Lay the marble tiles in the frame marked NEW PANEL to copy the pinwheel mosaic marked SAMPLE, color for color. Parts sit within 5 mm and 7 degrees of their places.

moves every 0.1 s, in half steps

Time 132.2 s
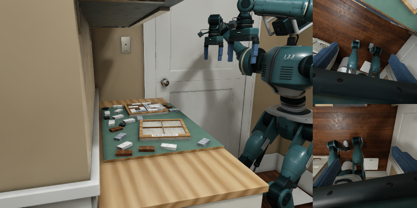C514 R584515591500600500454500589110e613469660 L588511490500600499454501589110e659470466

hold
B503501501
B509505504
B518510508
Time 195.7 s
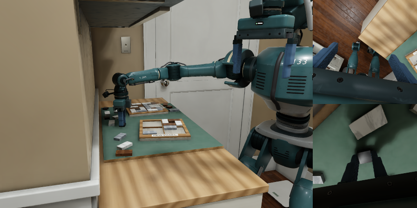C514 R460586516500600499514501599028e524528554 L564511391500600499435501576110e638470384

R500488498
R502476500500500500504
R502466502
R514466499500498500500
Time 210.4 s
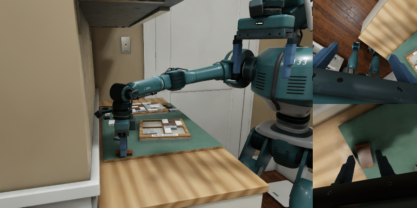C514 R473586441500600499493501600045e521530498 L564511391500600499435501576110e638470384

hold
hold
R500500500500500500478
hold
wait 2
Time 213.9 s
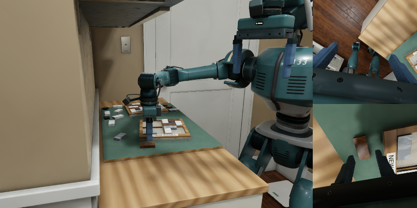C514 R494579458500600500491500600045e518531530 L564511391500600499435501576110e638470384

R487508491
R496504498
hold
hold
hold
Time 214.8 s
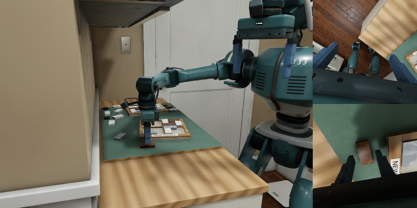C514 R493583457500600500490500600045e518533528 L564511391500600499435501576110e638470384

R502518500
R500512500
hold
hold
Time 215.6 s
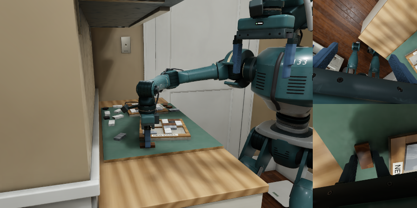C514 R493586457500600500490500600030e518534528 L564511391500600499435501576110e638470384

hold
hold
hold
R500494500500500498494
R500486500
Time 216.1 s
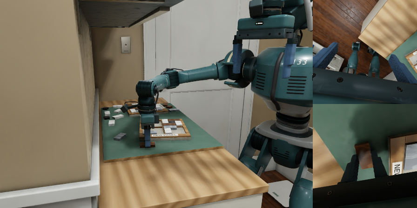C514 R493585457501600500490500600028e518534528 L564511391500600499435501576110e638470384

R500476500
R502468500
R515466511
R536470528500502500500
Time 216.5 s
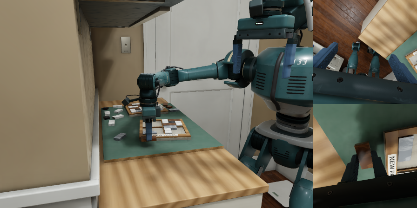C514 R495579459500600499490501600028e518532529 L564511391500600499435501576110e638470384

R564480550500504500500
R593492572500504500500
R608498583500504498500
R608502583500504498500
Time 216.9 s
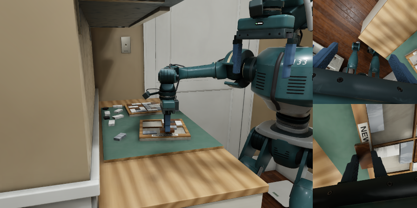C514 R515577475499600499493501600028e521530547 L564511391500600499435501576110e638470384

R587504566
R555504540502502498500
R527506520
R509506507
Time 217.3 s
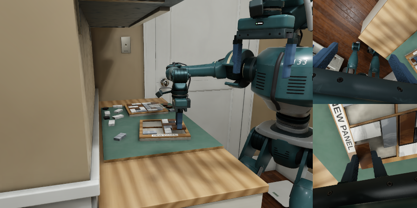C514 R525578483500600500495500600028e526529558 L564511391500600499435501576110e638470384

hold
hold
hold
R500502498
R502506498
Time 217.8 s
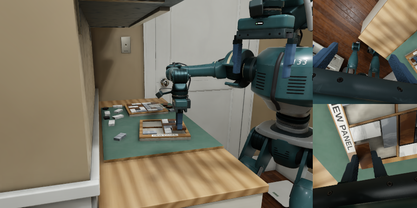C514 R525579483500600500495500600028e526529558 L564511391500600499435501576110e638470384

R502510500
R500512500
R498512500
R498510500
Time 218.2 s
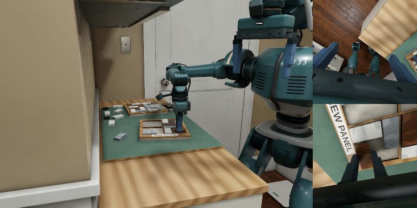C514 R525581483500600500495500600028e526530558 L564511391500600499435501576110e638470384

R500510498
R502510496
R502506496
R502504498
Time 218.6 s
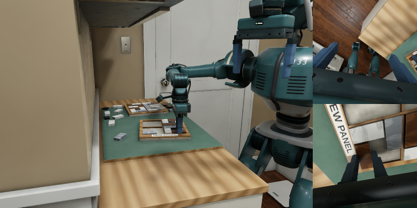C514 R526583482500600500494500600028e526531557 L564511391500600499435501576110e638470384

hold
hold
hold
R500502500500500500514
hold
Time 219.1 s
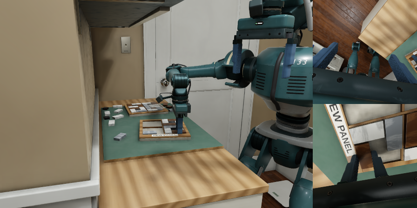C514 R526583482500600500494500600033e526531557 L564511391500600499435501576110e638470384

R500500500
hold
R500496500
R500488500
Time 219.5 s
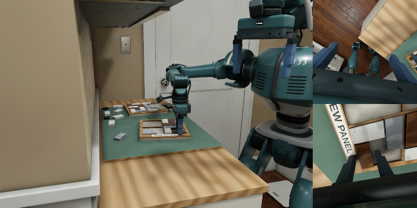C514 R526583482500600500494500600042e526531557 L564511391500600499435501576110e638470384

R498480502500502500500
R494474504500506500500
R479472518500520500500
R455476537500542500500
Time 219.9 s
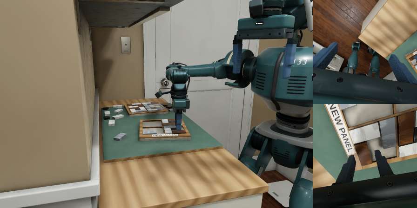C514 R524578484500600500502500600042e526529559 L564511391500600499435501576110e638470384

R428484561500564500500
R407494581500584500500
R394500592500596500500
R390502596500600502500
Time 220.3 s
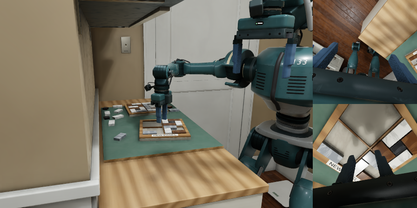C514 R504576500501600500558500582042e533525569 L564511391500600499435501576110e638470384

R390502596500602502500
R390500594500600500500
R388500594502600500500
R388502596502602502500e485502485
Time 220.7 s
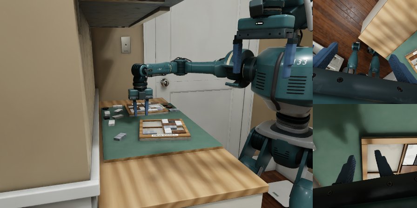C514 R480576521501600499599499517042e535524572 L564511391500600499435501576110e638470384

R394504590502596502500e480500475
R402506583502590502500
R409510577502582502500
R420514566502570502500
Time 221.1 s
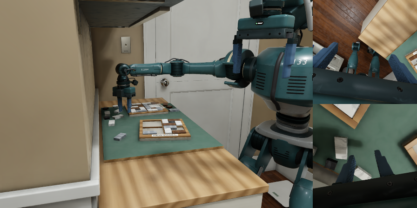C514 R458577540501600499587499450042e529525564 L564511391500600499435501576110e639470384

R437516551502556502500
R464514527502532502500
R483510509502512502500
R494506500
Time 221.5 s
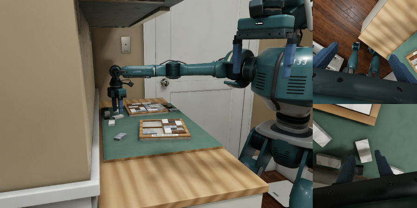C514 R449580547501600499569499428042e524526554 L564511391500600499435501576110e638470384

hold
hold
hold
R500508500498500500500
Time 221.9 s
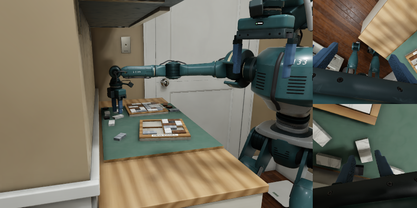C514 R449580547500600499569499428042e524526554 L564511391500600499435501576110e638470384

R500516502
R500520502
R500522500
R500518498
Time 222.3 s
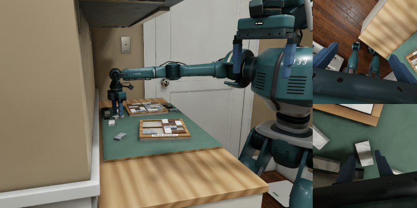C514 R449584547500600498569499428042e524528554 L564511391500600499435501576110e638470384

R500510498
hold
R500502500
hold
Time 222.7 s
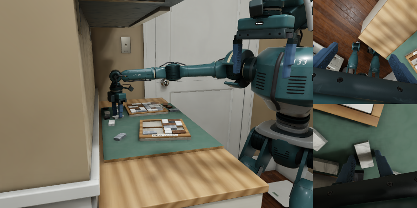C514 R449586547500600498569499428042e524528553 L564511391500600499435501576110e638470384

hold
R500500500500500500481
hold
hold
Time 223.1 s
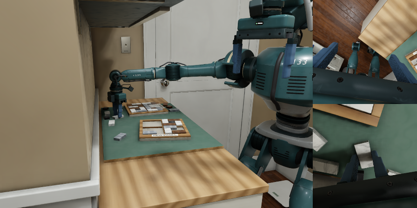C514 R449586547500600498569499428029e524528553 L564511391500600499435501576110e638470384

hold
R500498500
R500490500
R500482500500500500494
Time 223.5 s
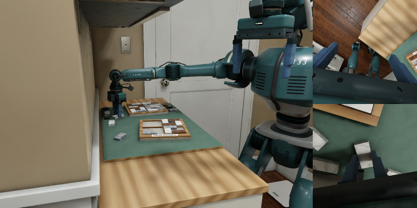C514 R449585547500600498569499428028e524528554 L564511391500600499435501576110e638470384

R502472498
R504464494500498500500
R516466477500490500500
R531476454500480500500
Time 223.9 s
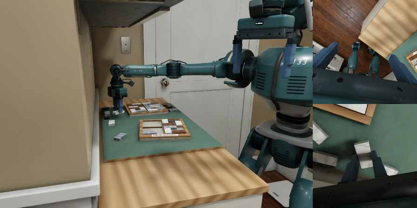C514 R452578543500600499573499432028e525526556 L564511391500600499435501576110e638470384

R553488426500468500500
R571496401500458500500
R582500388500452500500
R586500382498448498500
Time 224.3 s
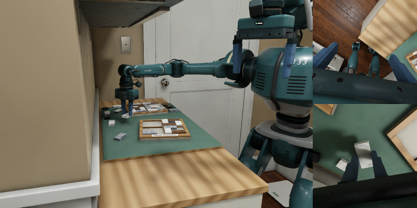C514 R467577522499600500591501459028e529525564 L564511391500600499435501576110e638470384

R584500382498448498500
R584500382500450498500
R576502390500454498500
R567504403498458498500
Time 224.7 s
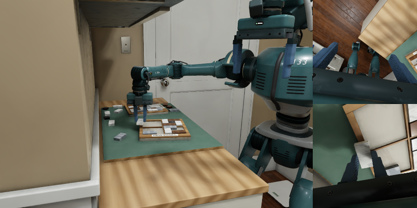C514 R485577498500600500600500495028e527527561 L564511391500600499435501576110e638470384

R548506435498472500500e486504475
R526506464500484500500e491498485
R511504483
hold
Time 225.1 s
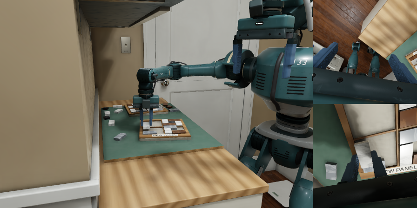C514 R490578491500600500600500505028e525528557 L564511391500600499435501576110e638471384

R500502500
hold
hold
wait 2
R500504502
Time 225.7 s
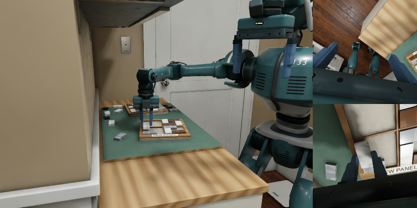C514 R490578491500600500600500505028e525528557 L564511391500600499435501576110e638471384

R500508502500500498500
R500510500
R500510498
R500510498
